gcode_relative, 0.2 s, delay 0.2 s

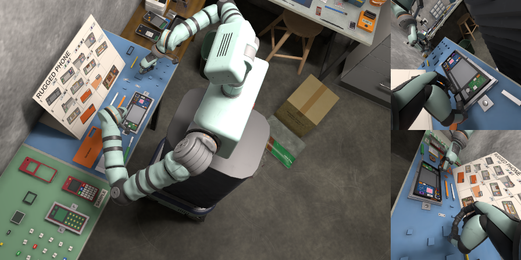R 376 -163 862, 1 0 -100, 64 77 1, 0, tips 15 33 88, 17 45 90, 6 37 54. L 372 94 834, 0 14 -99, -4 99 14, 10, tips 14 -23 91, 14 -55 92, 5 -36 57. Base. Camera 80 625 2297, -1 -40 -92, -91 -38 17

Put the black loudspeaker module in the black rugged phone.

T1 M100 (thumb) -1.8 -6.1 6.3
T1 M100 (index) -1.9 4.8 7.6
T1 M100 (middle) 0.0 0.2 -2.3
T2 G91 G1 X0.0 Y0.0 Z0.0 A0.4 B-0.1 C-0.2 S7.5
